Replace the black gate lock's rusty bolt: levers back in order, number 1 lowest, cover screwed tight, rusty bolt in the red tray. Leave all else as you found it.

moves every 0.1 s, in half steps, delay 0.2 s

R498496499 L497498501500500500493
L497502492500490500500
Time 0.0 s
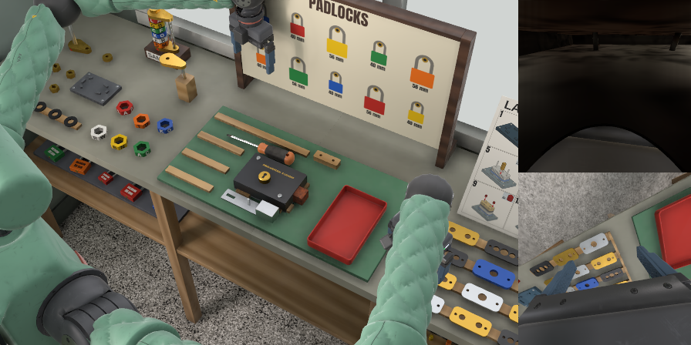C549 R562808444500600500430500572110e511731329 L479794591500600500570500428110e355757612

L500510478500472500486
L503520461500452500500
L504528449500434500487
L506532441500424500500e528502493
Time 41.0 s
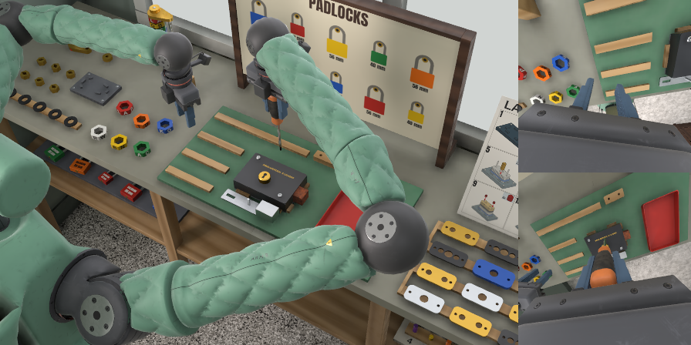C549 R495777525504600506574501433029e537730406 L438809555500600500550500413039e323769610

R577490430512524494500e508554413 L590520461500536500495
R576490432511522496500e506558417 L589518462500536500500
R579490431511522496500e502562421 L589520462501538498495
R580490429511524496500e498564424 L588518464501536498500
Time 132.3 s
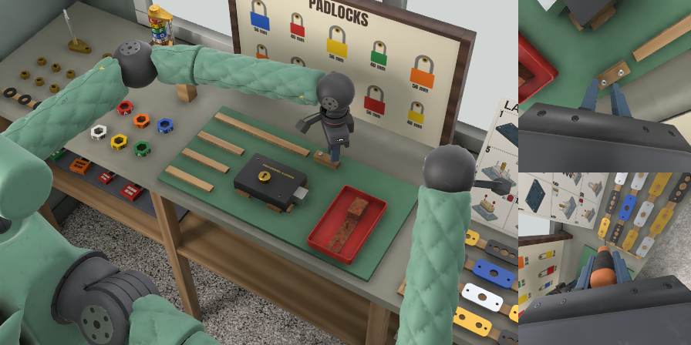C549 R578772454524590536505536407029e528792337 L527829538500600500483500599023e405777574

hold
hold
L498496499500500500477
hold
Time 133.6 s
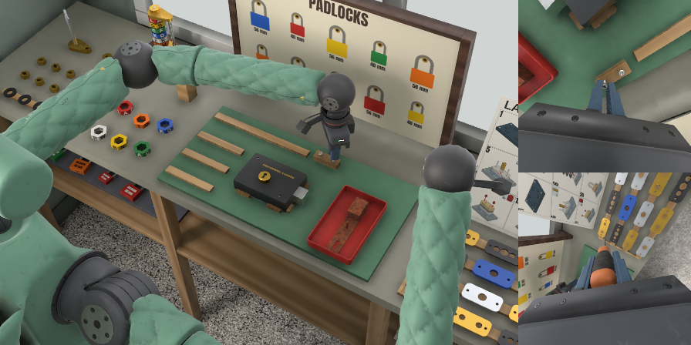C549 R578772454524590536505536407029e528792337 L527827537500600500483500599008e405776574

L472458476500456500500
L457474464500438500500
L448486455500422500500
L444496451500414500500
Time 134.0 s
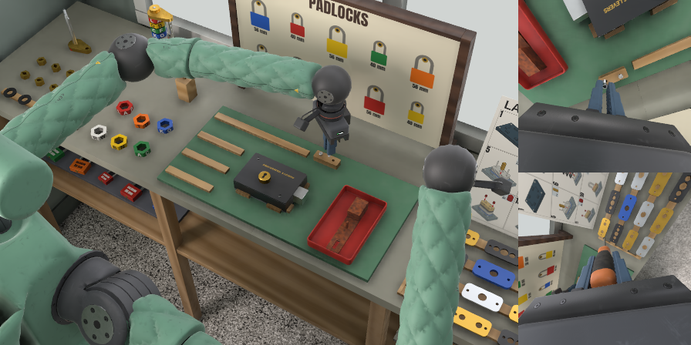C549 R578772454524590536505536407029e528792337 L523819534500600500461500592008e403771575

L443496448500408500500
L443498447500408500500
L443498448500408500500
L442496450500408500500
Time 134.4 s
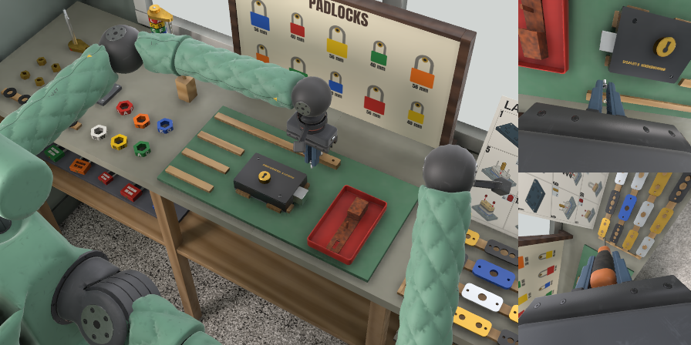C549 R578772454524590536505536407029e528792337 L511818523500600501414500550008e398768579

L441496448498408499500
L446498450498414499500
L450500456499420502500
L464504469499442502500
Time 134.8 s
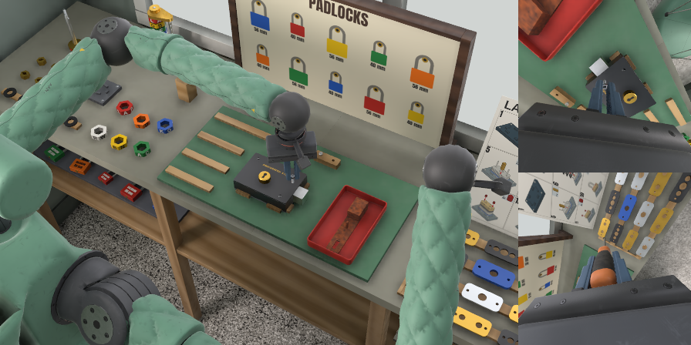C549 R578772454524590536505536407029e528792337 L499818513501600501401501485008e393764582

L480510482500468500500
L491508491500486500500
hold
hold
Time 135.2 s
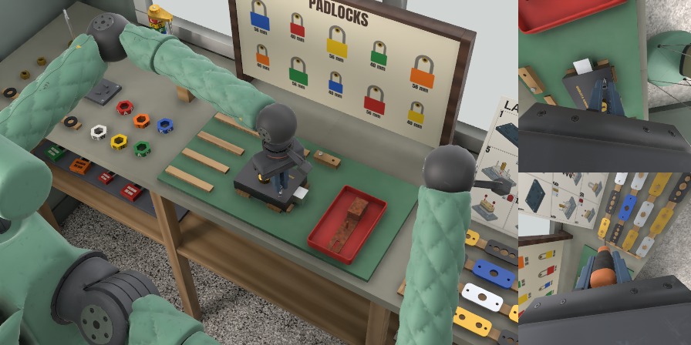C549 R578772454524590536505536407029e528792337 L493820507500600501413500451008e392762583

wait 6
L496502500498500499500
L494506499
L496506500
L498502499
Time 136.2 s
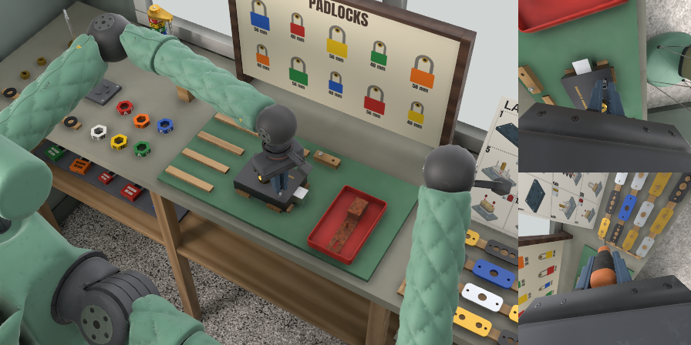C549 R578772454524590536505536407029e528792337 L493821507500600500413500450008e392762583

L498502499
L496504498
L496504498
L498502499
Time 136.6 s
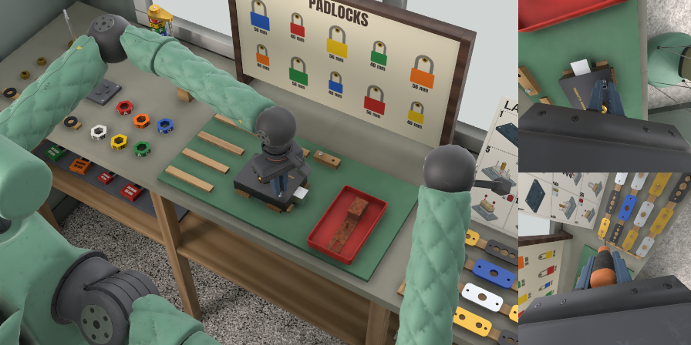C549 R578772454524590536505536407029e528792337 L493823507500600500413500450008e391763583

L498500499
hold
hold
L496502498
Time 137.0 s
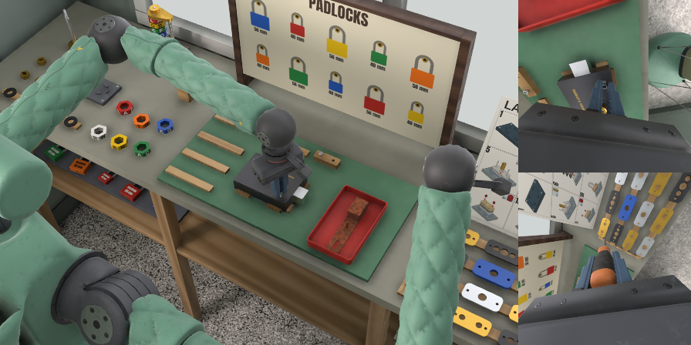C549 R578772454524590536505536407029e528792337 L493824507500600500413500450008e392764583

L496506498
L498508499
L498506499
L496506498
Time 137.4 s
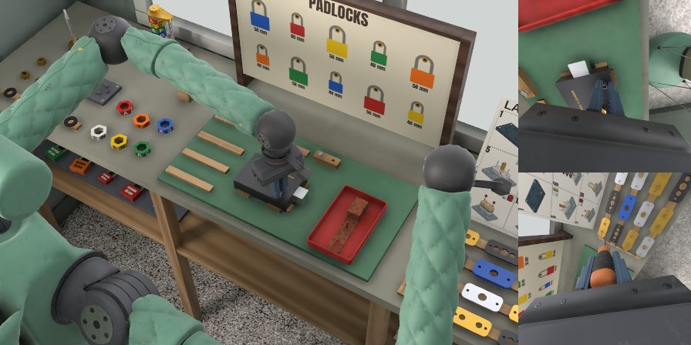C549 R578772454524590536505536407029e528792337 L492825507500600500413500450008e392764583

L496506498
hold
hold
hold
L496502498500526500500
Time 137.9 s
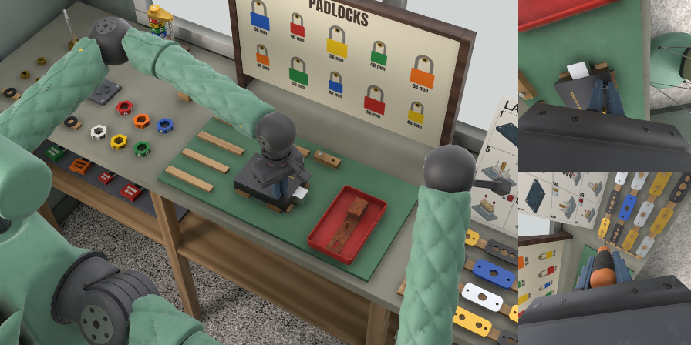C549 R578772454524590536505536407029e528792337 L493826506500600500413500450008e392765583

L496500498500556500500
L496500498500582500500
L496500500500600500500
L496500500500608500500
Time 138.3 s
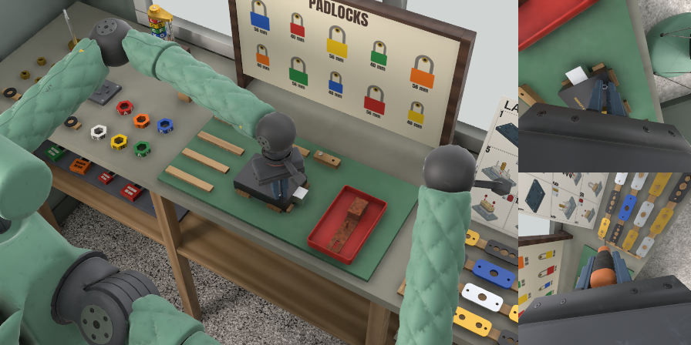C549 R578772454524590536505536407029e528792337 L493826506500600500403500475008e392766583

L496500500500612500500
L496500500500612500500
L496500500500612500500
L496500500500610500500
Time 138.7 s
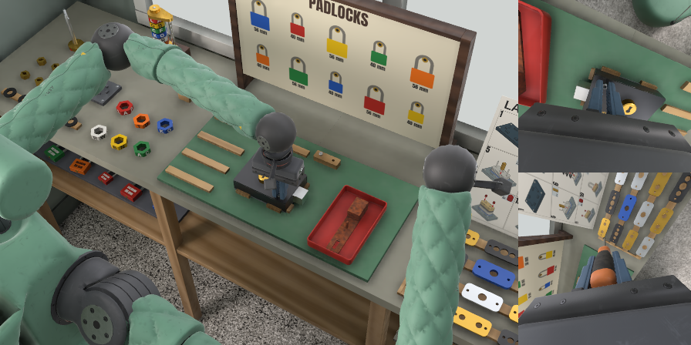C549 R578772454524590536505536407029e528792337 L492826506500600500410500543008e392770584

L496500500500610500500
L496500500500612500500
L496500500500610500500
L495500502500610500500
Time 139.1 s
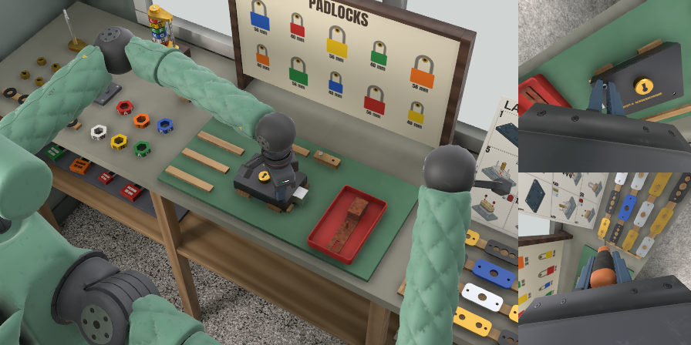C549 R578772454524590536505536407029e528792337 L492826507500600500480500598008e392773584

L496500503500610500500
L496500503500610500500
L497500501500610500500
L497500501500610500500
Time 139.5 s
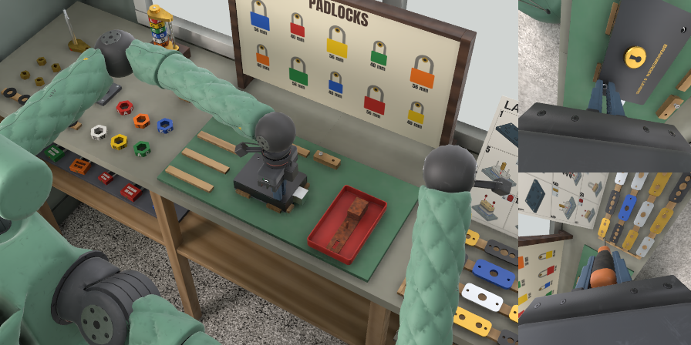C549 R578772454524590536505536407029e528792337 L492826507500600500549500587008e392776585

L497500501500612500500
L497500501500612500500
L497500501500610500500
L497500501500608500500
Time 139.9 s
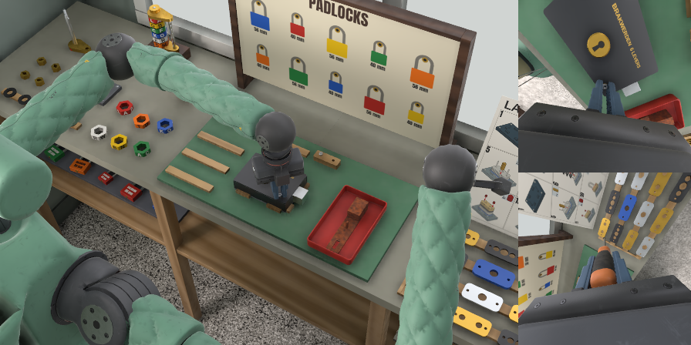C549 R578772454524590536505536407029e528792337 L492827507500600499599500513008e393778585

L497500501501610498500
L497500501501610498500
L497500501500612500500
L497500501502610501500
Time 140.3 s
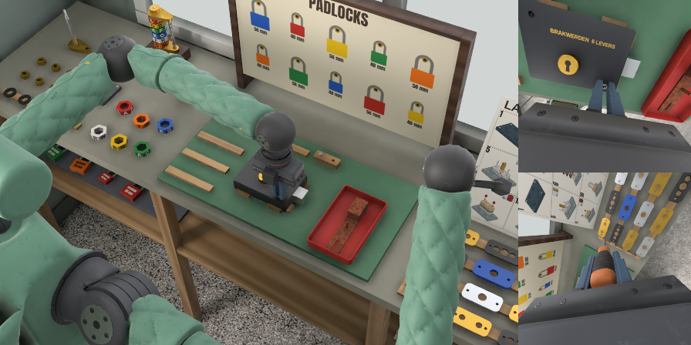C549 R578772454524590536505536407029e528792337 L493827507501600499578499437008e393780585

L498500499501610498500
L498500499501610498500
L498500499500596500500
L498500499500576500515
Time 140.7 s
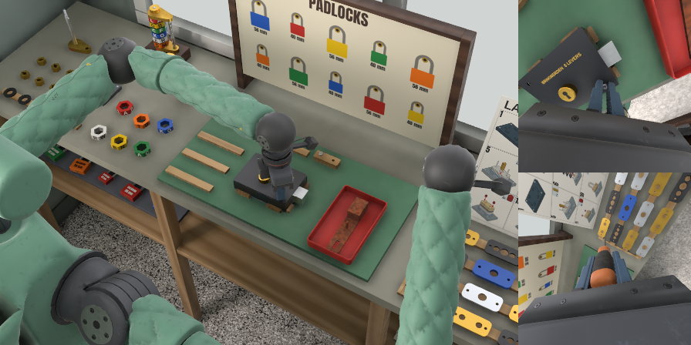C549 R578772454524590536505536407029e528792337 L493827507500600499508499400008e393782585

L498500499500546500500
L497500501500518500500
hold
hold
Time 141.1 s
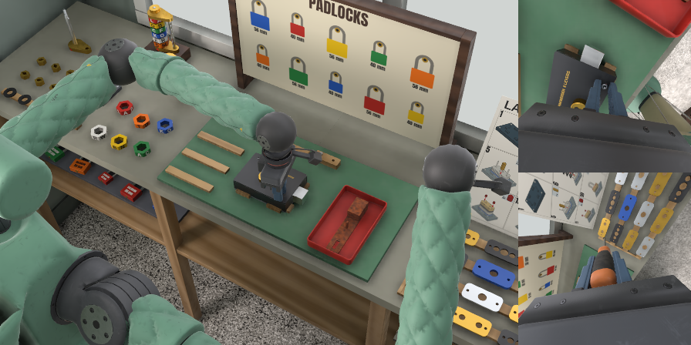C549 R578772454524590536505536407029e528792337 L493827507500600499463499407023e393783584

L496496498
hold
hold
L498496499500474500500
L496496500500444500500
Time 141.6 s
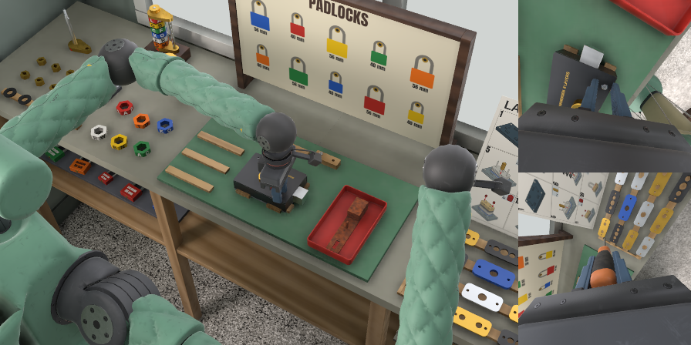C549 R578772454524590536505536407029e528792337 L493827507500600499462499407023e393783584

L496496500500418500500
L496496498500402500500
L498496499500394500500
L498496499500390500500
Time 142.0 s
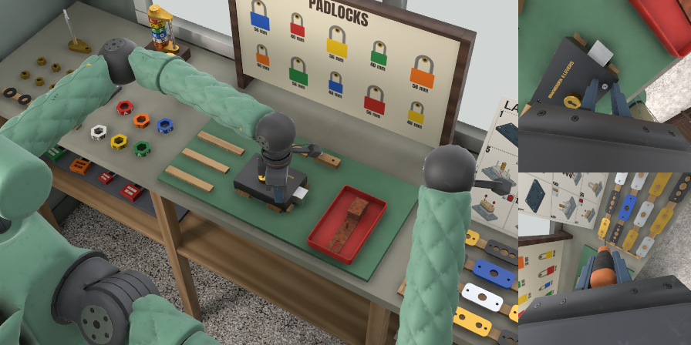C549 R578772454524590536505536407029e528792337 L492827507500600499499499400023e393782585

L498498499500392500500
L496498498500390500500
L496498500500390500500
L497496501500392500500
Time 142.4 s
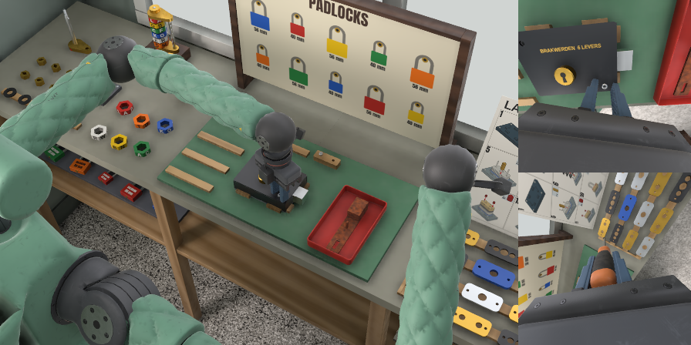C549 R578772454524590536505536407029e528792337 L492827507500600499563499423023e393780585

L498496499500392500500
L498496499500388500500
L498496499500390500500
L498496499500392500500
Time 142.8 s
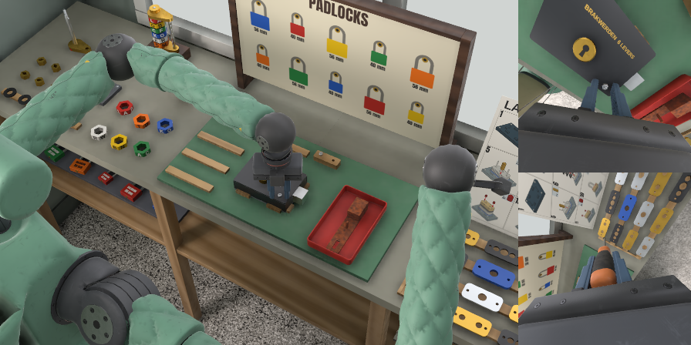C549 R578772454524590536505536407029e528792337 L492827507500600500600500503023e393779585

L496498498500392500500
L496498500500392500500
L497496501500392500500
L498496499500390500500
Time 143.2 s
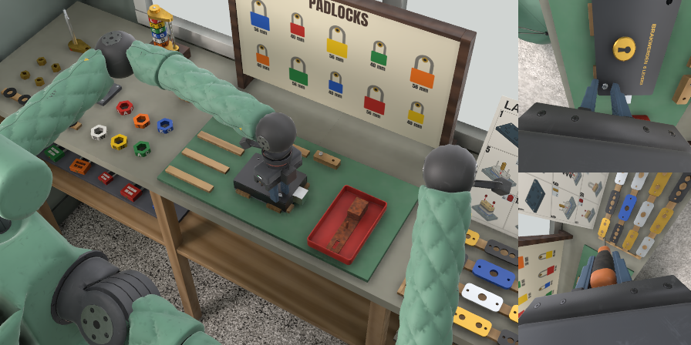C549 R578772454524590536505536407029e528792337 L492827507500600500565500576023e393776584

L498496499500392500500
L496496498500390500500
L496496498500392500500
L498498499500392500500
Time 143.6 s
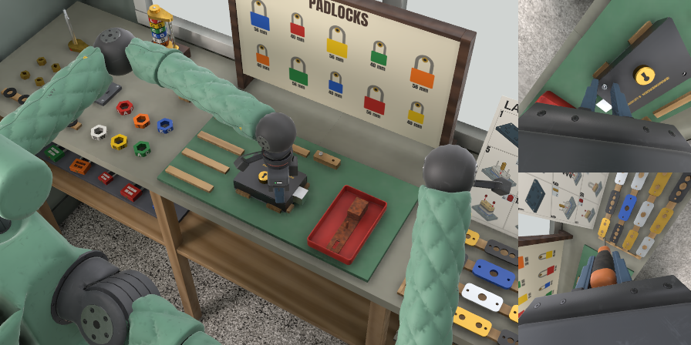C549 R578772454524590536505536407029e528792337 L492827507500600500490500599023e392774584

L497498501500392500500
L497498501500390500500
L498496499500392500500
L498496499500392500500
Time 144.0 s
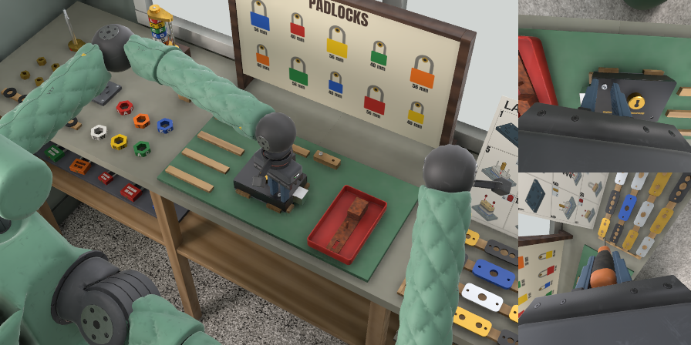C549 R578772454524590536505536407029e528792337 L492827507500600499420500561023e392771584

L496496498500392500500e507498494
L496496498500406500500
L497498501500426500476
L497498501500456500500
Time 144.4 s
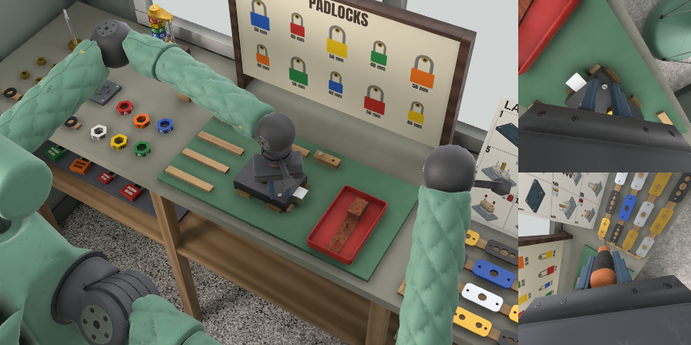C549 R578772454524590536505536407029e528792337 L492827507500600500401500484023e392768584

L498496499
L498496499500498500500
L496496498500502500500
L496496498500522500500
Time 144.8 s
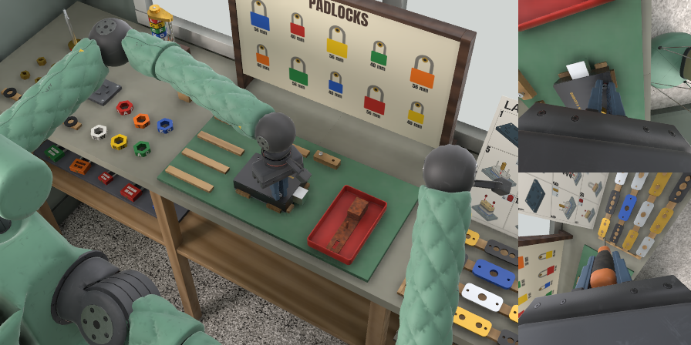C549 R578772454524590536505536407029e528792337 L492827507500600500413500450009e391766584

L498496499500548500500
L496496498500576500500
L496496498500598500500
L496496498500608500500
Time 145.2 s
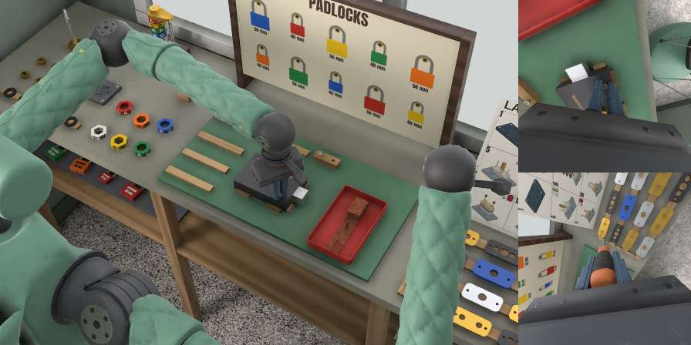C549 R578772454524590536505536407029e528792337 L492827507500600500406500465009e392767584

L496496498500610500500
L496496498500610500500
L496496498500610500500
L496496498500608500500
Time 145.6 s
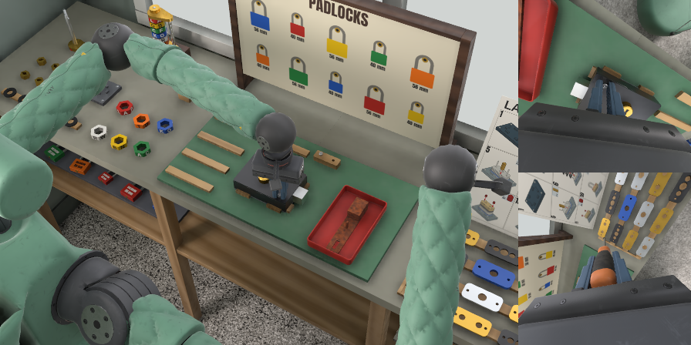C549 R578772454524590536505536407029e528792337 L493827507500600500408500539009e392771584

L496496498500610500500
L496496498500612500500
L496496500500610500500
L496496500500612500500
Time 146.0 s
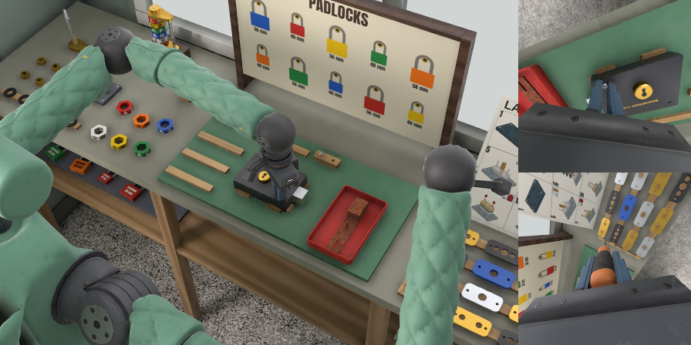C549 R578772454524590536505536407029e528792337 L493827507500600500466500594009e392774584

L496496500500608500500
L496496500500608500500
L496496500500610500500
L496496500500610500500
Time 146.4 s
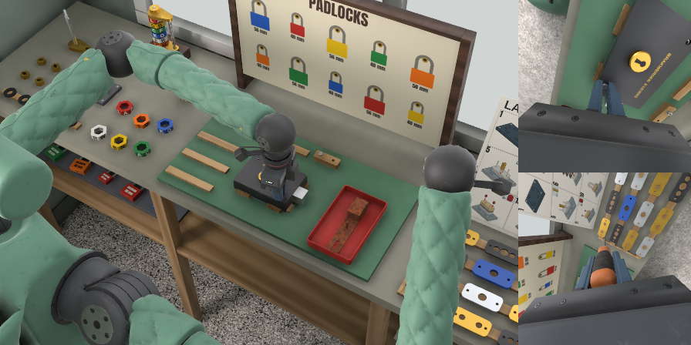C549 R578772454524590536505536407029e528792337 L493827506500600500545500589009e393777584

L496496500500612500500
L496496500500610500500
L497496501500610500500
L497496501500610500500
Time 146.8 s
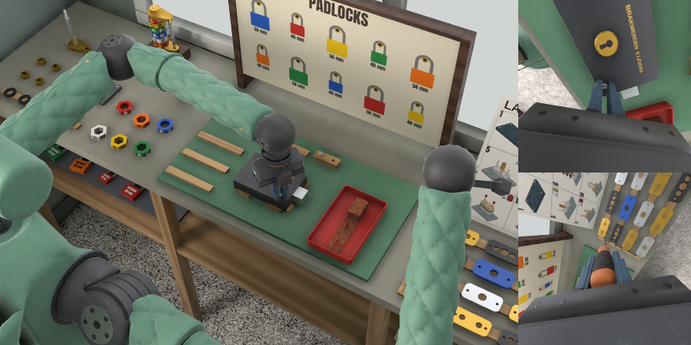C549 R578772454524590536505536407029e528792337 L492827506500600499596500527009e393779585

L497496501501610498500
L497496501501610498500
L497496501501610498500
L497496501500610500500
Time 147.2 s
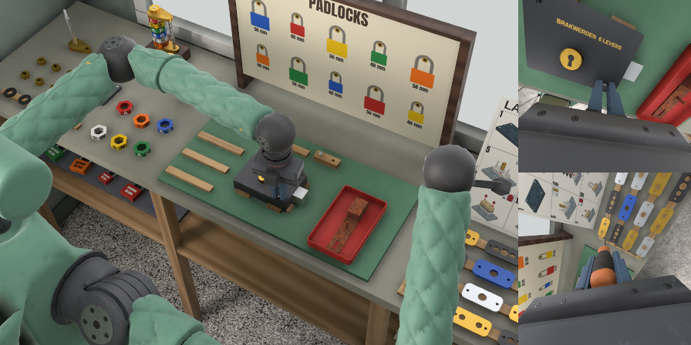C549 R578772454524590536505536407029e528792337 L492827506500600499586500449009e393781585

L497496501500608500500
L497496501501606498500
L498496499501598498500
L498496499501580498515
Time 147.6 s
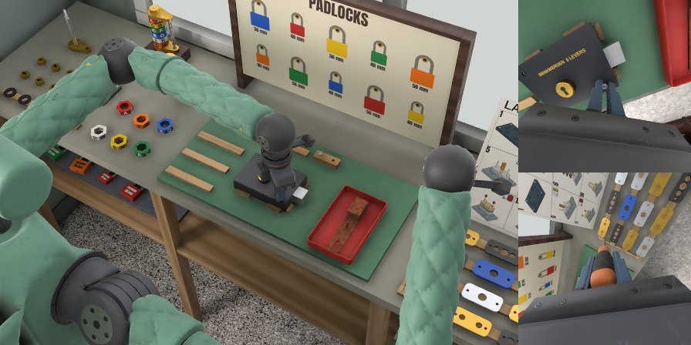C549 R578772454524590536505536407029e528792337 L492827507500600499522499402009e393782585

L498496499500550500500
L498496499500520500500
hold
hold
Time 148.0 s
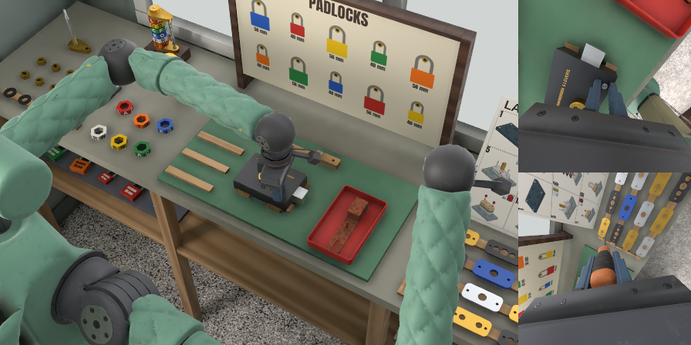C549 R578772454524590536505536407029e528792337 L492827507500600499464499407024e393783585

hold
L497480501
L497464501500496500500
L505458509500476500500
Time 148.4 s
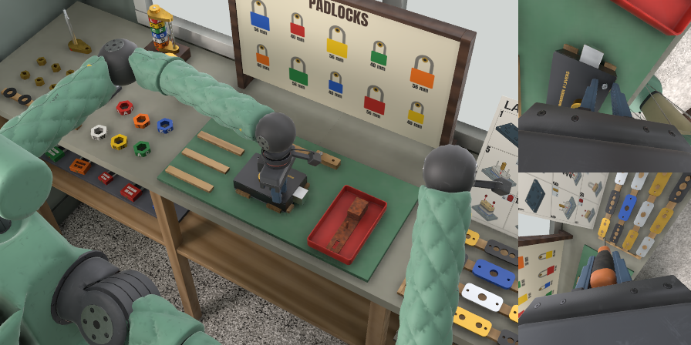C549 R578772454524590536505536407029e528792337 L492827507500600499463499407024e393783585

L511464519500452500500
L518478526500430500500
L522492533500416500500
L523500535500408500500
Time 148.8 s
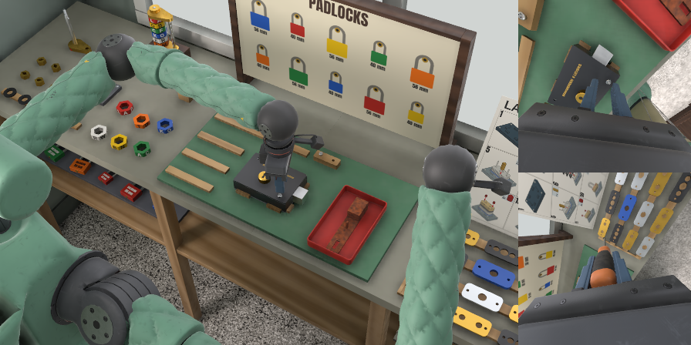C549 R578772454524590536505536407029e528792337 L494820509500600499479499402024e393779584

L526500539500400500500
L526500539502398501500
L526500539502400501500
L528500540501398498500
